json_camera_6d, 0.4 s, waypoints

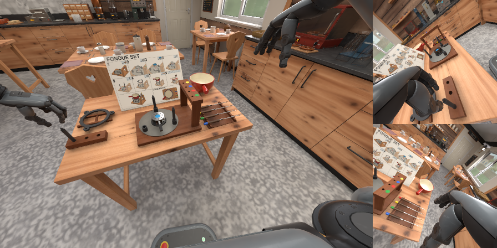R 260 -211 384, 0 70 71, -13 -71 70, 96, tips 17 -13 122, 29 106 123, 6 107 125, -18 107 121. L -514 -11 483, 1 70 71, -83 41 -39, 26, tips 17 -26 124, 25 -68 125, 6 -68 125, -13 -40 66. Base. Camera 1286, 0 -70 -71
{"right": {"position": [0.260, -0.211, 0.384], "rotation": [-0.991, 0.095, -0.094, -0.134, -0.705, 0.696], "gripper": 0.096, "thumb": [0.017, -0.013, 0.122], "index": [0.029, 0.106, 0.123], "middle": [0.006, 0.107, 0.125], "ring": [-0.018, 0.107, 0.121]}, "left": {"position": [-0.514, -0.011, 0.483], "rotation": [0.565, 0.586, -0.581, -0.825, 0.407, -0.392], "gripper": 0.026, "thumb": [0.017, -0.026, 0.124], "index": [0.025, -0.068, 0.125], "middle": [0.006, -0.068, 0.125], "ring": [-0.013, -0.040, 0.066]}, "base": [0.000, 0.000, 0.000]}

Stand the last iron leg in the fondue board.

{"right": {"position": [0.261, -0.211, 0.385], "rotation": [-0.991, 0.095, -0.094, -0.134, -0.705, 0.697], "gripper": 0.096, "thumb": [0.017, -0.013, 0.122], "index": [0.029, 0.106, 0.124], "middle": [0.006, 0.107, 0.125], "ring": [-0.018, 0.107, 0.121]}, "left": {"position": [-0.514, 0.033, 0.526], "rotation": [0.565, 0.583, -0.584, -0.825, 0.404, -0.395], "gripper": 0.026, "thumb": [0.017, -0.026, 0.124], "index": [0.025, -0.069, 0.125], "middle": [0.006, -0.068, 0.124], "ring": [-0.013, -0.040, 0.066]}, "base": [0.000, 0.000, -0.001]}
